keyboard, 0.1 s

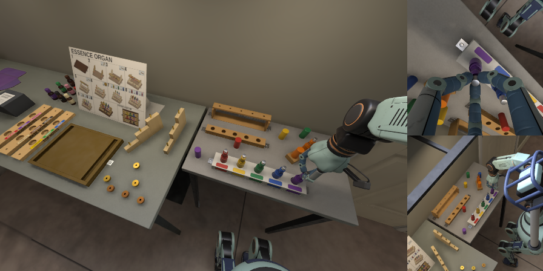R 343 481 201, -1 100 -2, -99 0 11, 8, tips 0 -12 146, 11 7 146, -9 5 145. Base. Camera 594, 0 81 59, 100 0 0

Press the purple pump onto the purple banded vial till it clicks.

> f1 x8 thumb 0 -3 2 index 4 2 3 middle -4 2 3
